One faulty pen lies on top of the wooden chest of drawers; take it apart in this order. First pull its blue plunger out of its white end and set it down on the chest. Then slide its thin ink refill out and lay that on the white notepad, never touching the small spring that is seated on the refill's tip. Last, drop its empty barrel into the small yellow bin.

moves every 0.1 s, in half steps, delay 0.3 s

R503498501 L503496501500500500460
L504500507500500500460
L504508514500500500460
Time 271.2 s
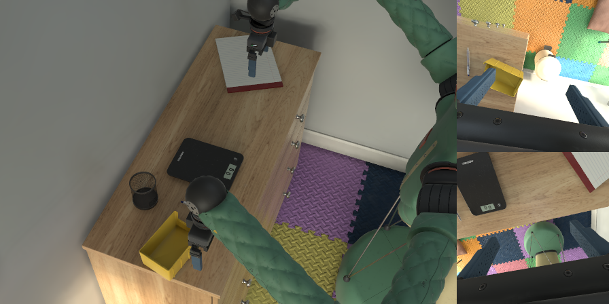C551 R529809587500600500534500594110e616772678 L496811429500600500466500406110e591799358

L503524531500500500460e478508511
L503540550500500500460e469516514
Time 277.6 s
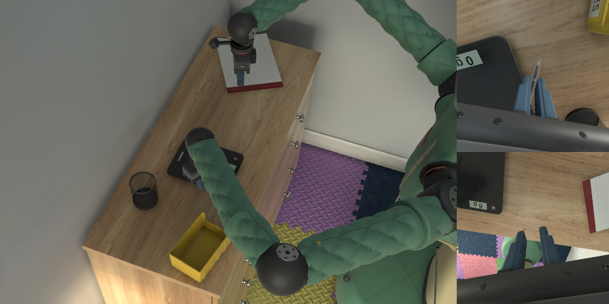C551 R514833589501600500490500600021e605787676 L486879522501600500422500438009e541796410

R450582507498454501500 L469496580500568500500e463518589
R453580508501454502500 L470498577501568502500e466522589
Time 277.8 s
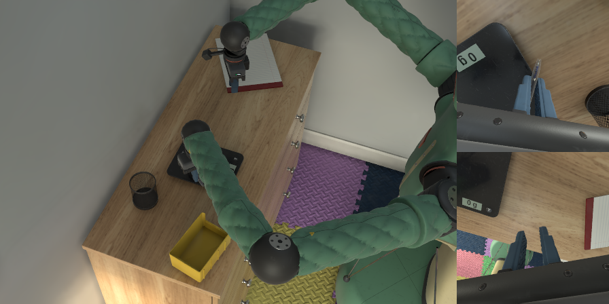C551 R509841589500600500474500597021e602792675 L483879529500600500409500458009e537797417

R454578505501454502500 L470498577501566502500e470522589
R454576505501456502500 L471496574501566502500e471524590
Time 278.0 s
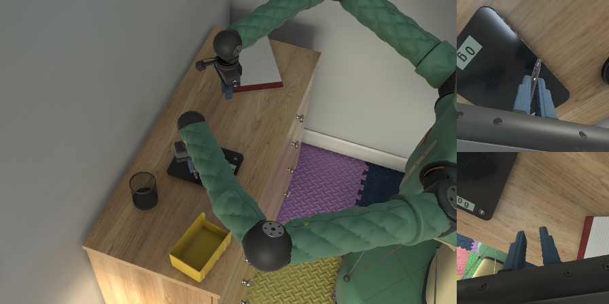C551 R505848590500600500462500593021e599798674 L480879535500600500403500475009e533797426

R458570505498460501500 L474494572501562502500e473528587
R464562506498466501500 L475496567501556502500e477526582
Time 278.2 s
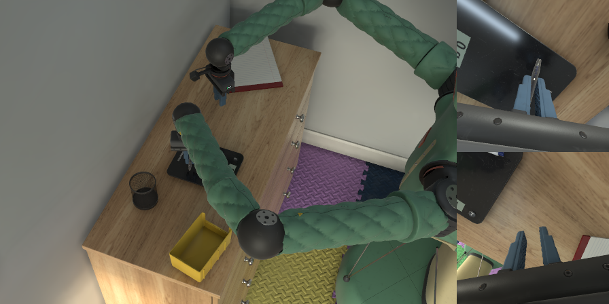C551 R498859591500600500444500583021e596803672 L476879546501600500400501506009e530798433

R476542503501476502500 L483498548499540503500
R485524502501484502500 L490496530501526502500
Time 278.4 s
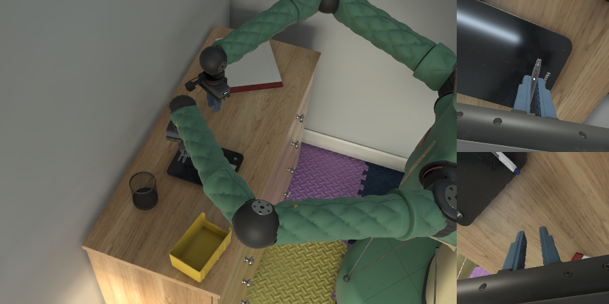C551 R493867591500600500431500573021e593808670 L472879553501600500404501528009e528799441

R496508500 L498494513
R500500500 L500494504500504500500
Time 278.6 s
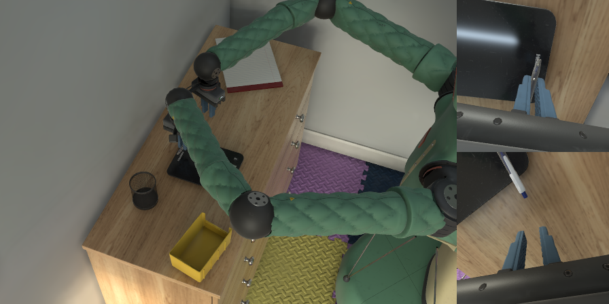C551 R489874591501600499423501563021e590812668 L469879560501600500412500548009e526801448

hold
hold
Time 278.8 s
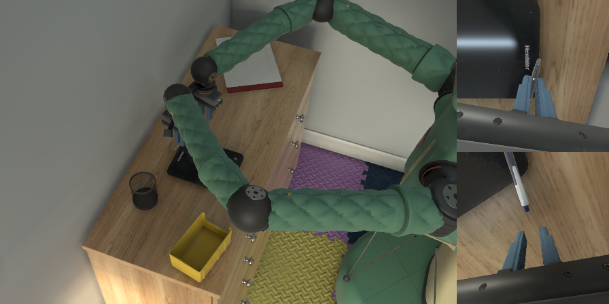C551 R487877591500600500419500558021e589814667 L468879564500600500417500556009e525802451

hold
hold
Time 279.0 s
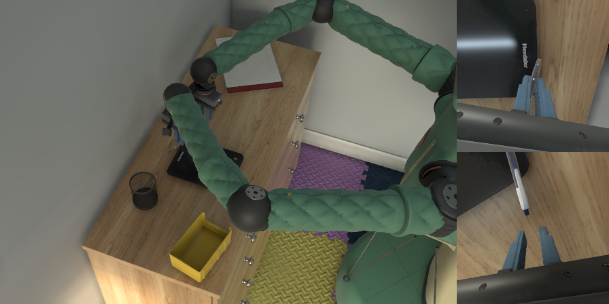C551 R487878591500600500418500558021e589814667 L468879564500600500418500558009e525802452

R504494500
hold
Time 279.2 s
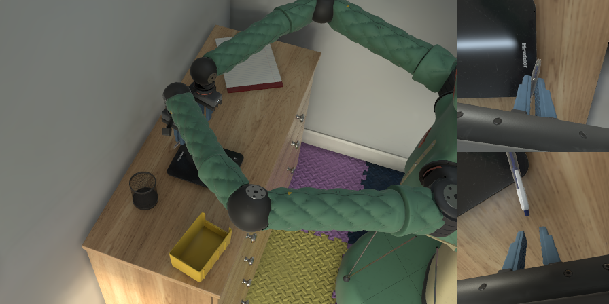C551 R487878591500600500418500558021e589814667 L468878564500600500418500558009e525802452

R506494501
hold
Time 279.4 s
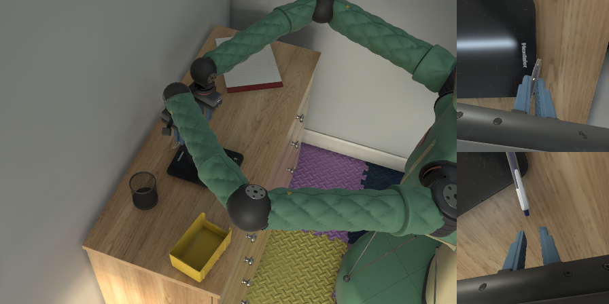C551 R487878591500600500418500558021e589814667 L468879564500600500418500558009e525802452

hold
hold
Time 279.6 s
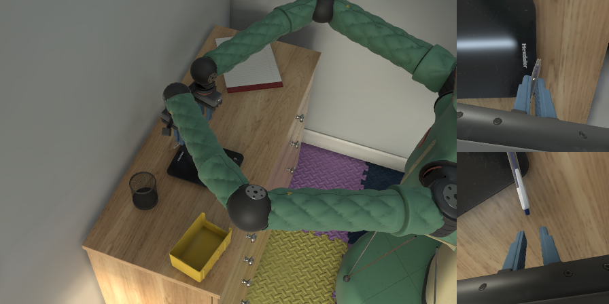C551 R487877591500600500418500558021e589814667 L468879564500600500418500558009e525802452

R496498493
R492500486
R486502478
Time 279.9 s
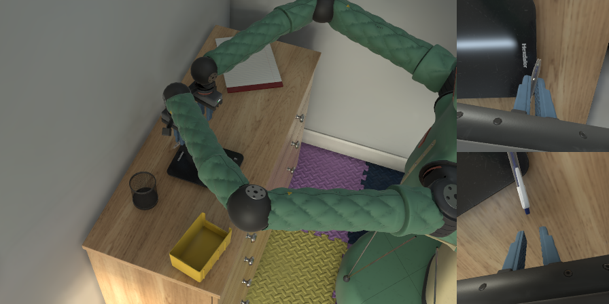C551 R487877591500600500418500558021e589814667 L468879564500600500418500558009e525802452

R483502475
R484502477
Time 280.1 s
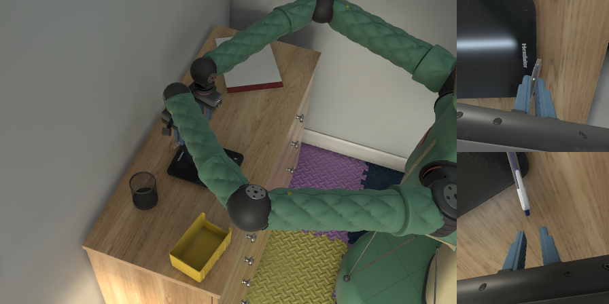C551 R486877591500600500418500558021e589814666 L468879564500600500418500558009e525802452

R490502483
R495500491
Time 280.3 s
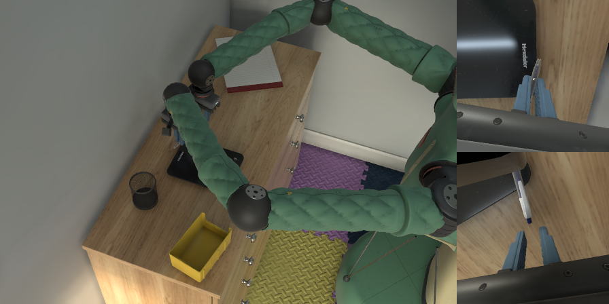C551 R485878588500600500418500558021e587815664 L468879564500600500418500558009e525802452

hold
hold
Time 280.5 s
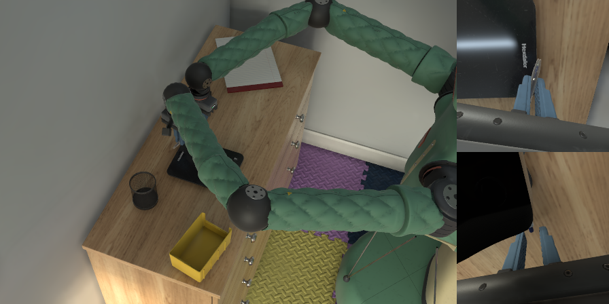C551 R483879586500600500418500558021e586815662 L468879564500600500418500558009e525802452

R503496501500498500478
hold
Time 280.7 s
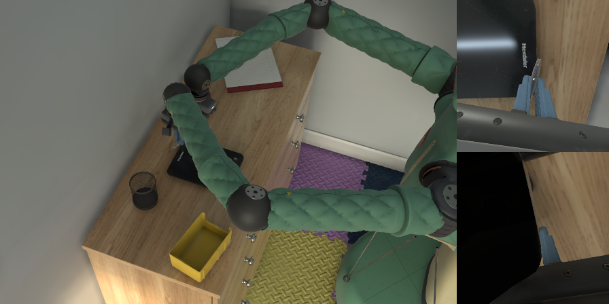C551 R482879585500600500418500558021e585816660 L468879564500600500418500558009e525802452

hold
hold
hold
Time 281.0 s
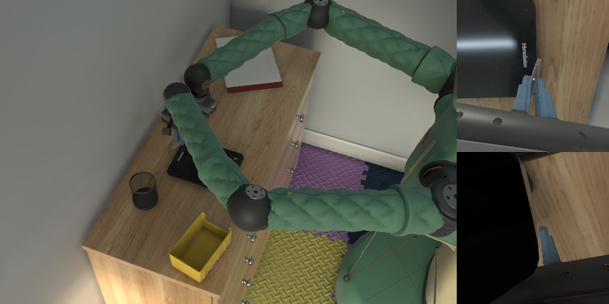C551 R482879585500600500418500557021e585816660 L468879564500600500418500558009e525802452

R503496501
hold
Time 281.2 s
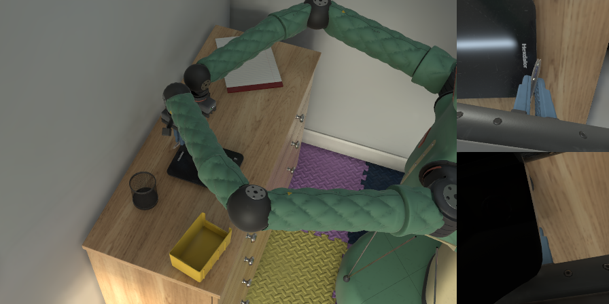C551 R482879585500600500418500557005e585816660 L468879564500600500418500557009e525802452

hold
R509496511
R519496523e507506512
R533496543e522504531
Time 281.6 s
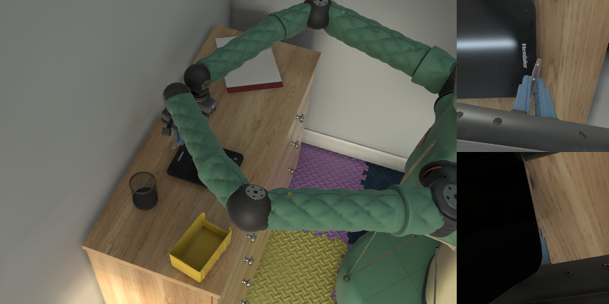C551 R482879585500600500418500557005e585816660 L468879564500600500418500558009e525802452

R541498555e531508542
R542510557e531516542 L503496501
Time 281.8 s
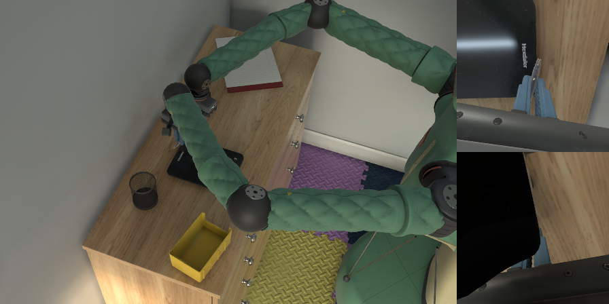C551 R483879585500600500418500557005e585816661 L468879564500600500418500558009e525802452

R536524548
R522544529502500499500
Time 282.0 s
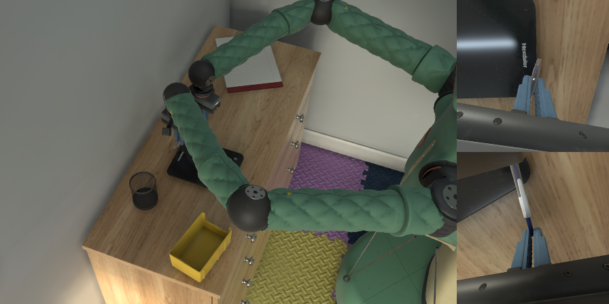C551 R487879591500600500418500557005e588815665 L468879564500600500418500558009e525802452

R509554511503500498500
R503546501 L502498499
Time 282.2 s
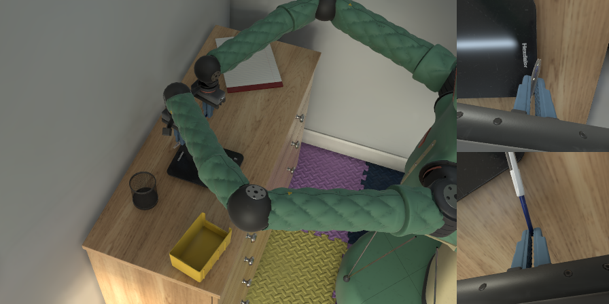C551 R490880597500600500418500557005e592815670 L468879564500600500418500558009e525802452

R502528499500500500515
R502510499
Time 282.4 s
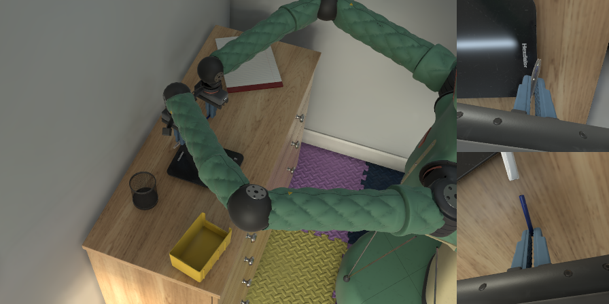C551 R492885599500600500418500557005e594817673 L468879564500600500418500558009e525802452

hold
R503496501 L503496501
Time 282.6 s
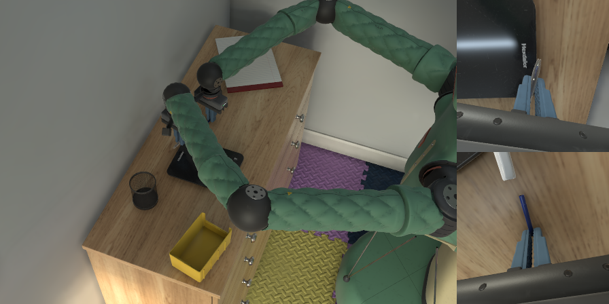C551 R492890599501600501418500557005e593820673 L468879564500600500418500558009e525802452

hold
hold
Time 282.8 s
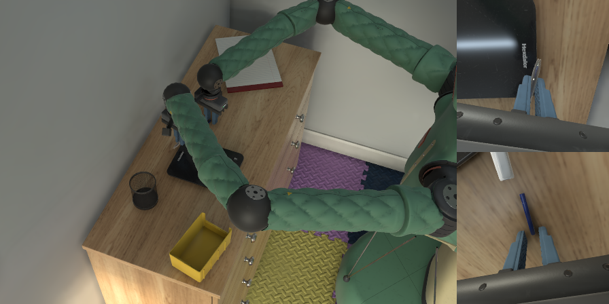C551 R492891599501600501418500557020e594821673 L468879564500600500418500558009e525802452

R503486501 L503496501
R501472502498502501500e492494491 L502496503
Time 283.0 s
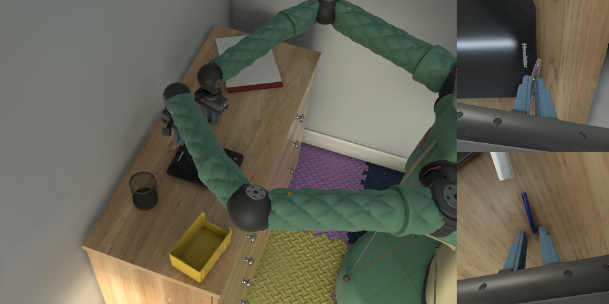C551 R492891599501600501418500557020e594821673 L468879564500600500418500558009e525802452

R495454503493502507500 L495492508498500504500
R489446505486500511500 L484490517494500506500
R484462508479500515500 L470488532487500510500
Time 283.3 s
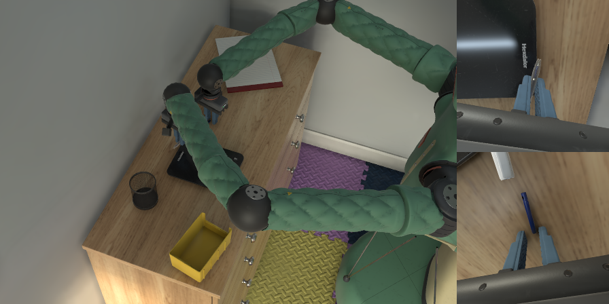C551 R492891599501600501418500557020e594821673 L468879564500600500418500558009e525802452

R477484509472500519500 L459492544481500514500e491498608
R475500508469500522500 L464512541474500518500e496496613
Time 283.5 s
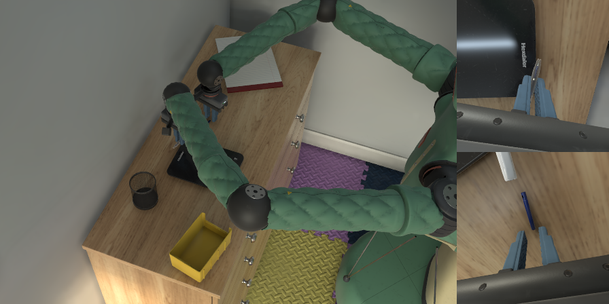C551 R491886599499600499418500558020e594819674 L467878565500600500418500558009e525802453

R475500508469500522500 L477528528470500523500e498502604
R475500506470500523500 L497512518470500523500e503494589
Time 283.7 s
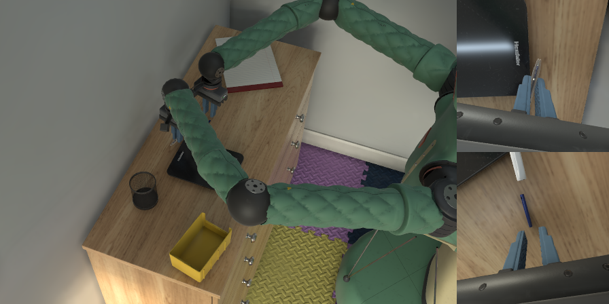C551 R490882600494600492418500557020e597819677 L464878567497600496418500558009e524801458

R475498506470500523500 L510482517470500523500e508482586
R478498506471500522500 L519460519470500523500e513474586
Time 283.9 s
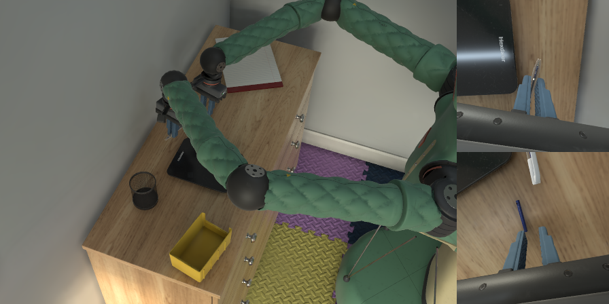C551 R487882600489598484418500558020e600824681 L460878571493599490418500558009e524799468

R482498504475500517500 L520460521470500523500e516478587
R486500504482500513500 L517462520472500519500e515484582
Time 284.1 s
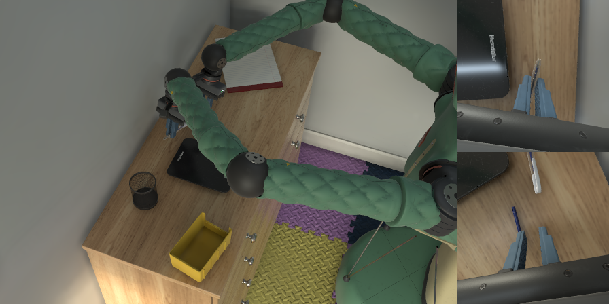C551 R485882601482595474418500557020e603829684 L458882573485597479418500558009e524798476

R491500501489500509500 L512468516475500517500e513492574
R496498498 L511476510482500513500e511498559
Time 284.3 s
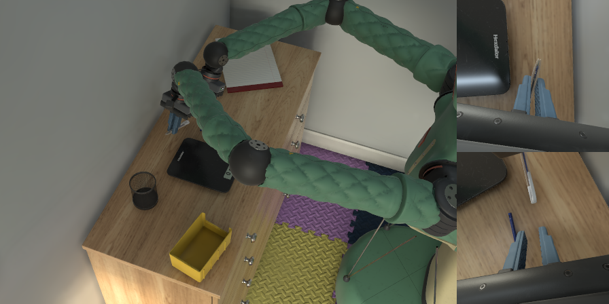C551 R481882602473588461418500557020e606834687 L460878576476591466418500558009e526793483

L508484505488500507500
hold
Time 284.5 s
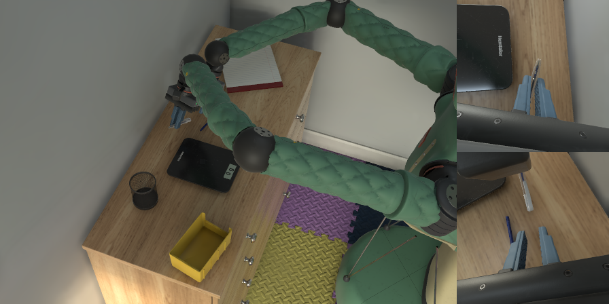C551 R480883603469584456418500557020e608838688 L462874578469585457418500558009e528789489

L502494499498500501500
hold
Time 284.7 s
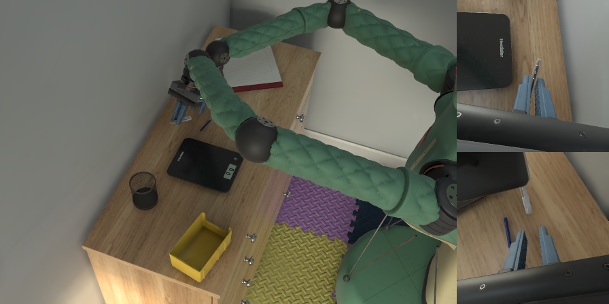C551 R479883603467582454418500557020e609839689 L463872580465580451418500558009e529787494

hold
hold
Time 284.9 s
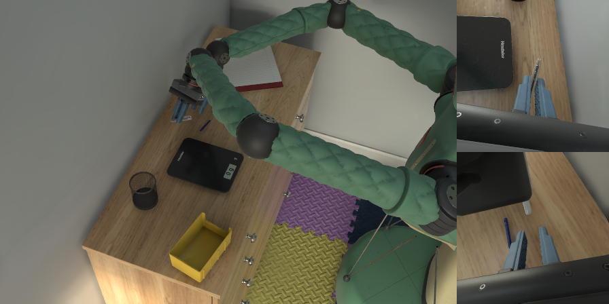C551 R479883603467582454418500557020e608839689 L463871580465579449418500558009e530786496

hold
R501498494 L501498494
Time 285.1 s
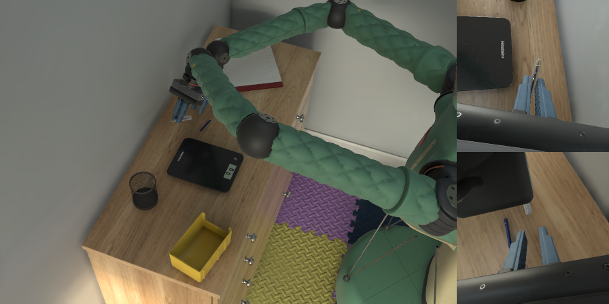C551 R479883603467582454418500557020e609839689 L463871580464578449418500558009e530786496

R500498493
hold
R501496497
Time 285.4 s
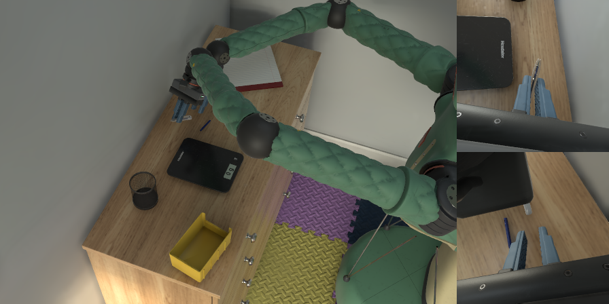C551 R479883603467582454418500557020e609839689 L463871580464578449418500558009e530786496

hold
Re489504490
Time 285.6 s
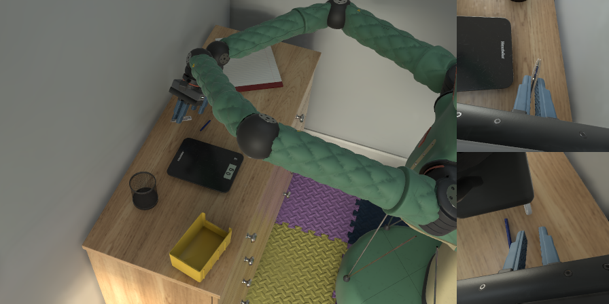C551 R479883602467582454418500557020e608839689 L463871580464578449418500558009e530786496

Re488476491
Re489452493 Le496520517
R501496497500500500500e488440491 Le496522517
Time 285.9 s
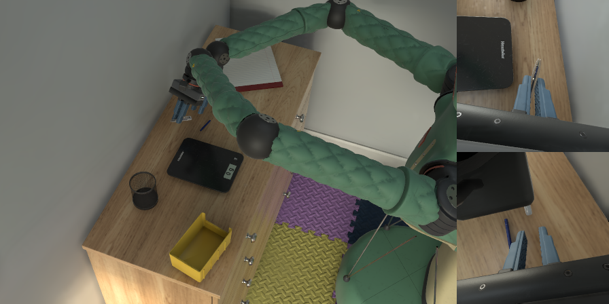C551 R479883602467582454418500557020e608839688 L463871580464578449418500558009e530786496

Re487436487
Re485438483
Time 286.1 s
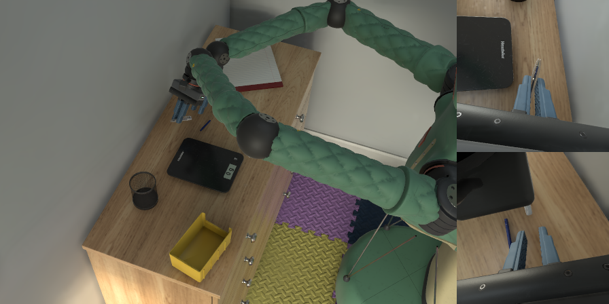C551 R479883602467582454418500557020e608836689 L463871580464578449418500558009e530786496

Re483442480
R502494499e486446481 L501496497
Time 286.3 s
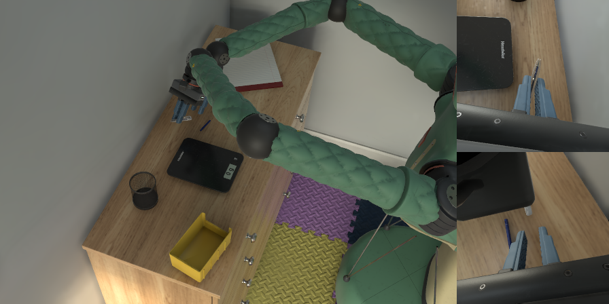C551 R479883602467582453418500557020e608829689 L463871580464578449418500558009e530786496

Re484450477
Re482450474
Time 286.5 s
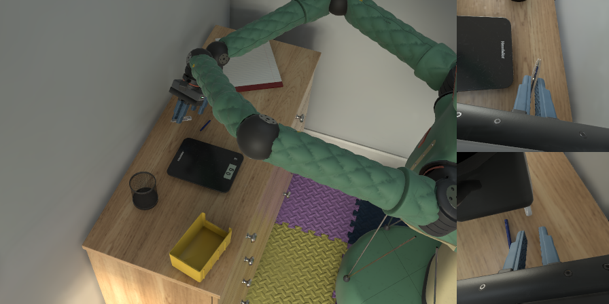C551 R479883602467582453418500557020e608821688 L463871580464578449418500558009e530787496

Re481446469
Re480452468
